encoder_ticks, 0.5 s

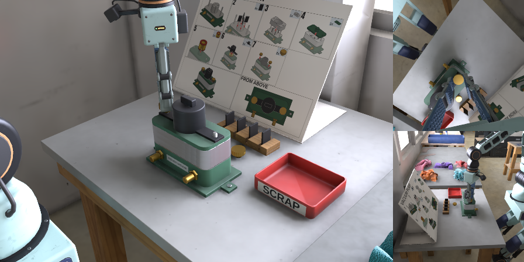R joints -12 7 -1 117 0 56 -134, 410 71 138, 0 0 -100, 58 82 0, 28. Torso joints 278. Camera -55 -538 513, 57 64 -51, 73 -68 -5
1913,2127,2034,3382,2049,2682,520,28,278

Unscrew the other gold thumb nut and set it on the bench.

1825,2128,1940,3384,2063,2682,849,43,279
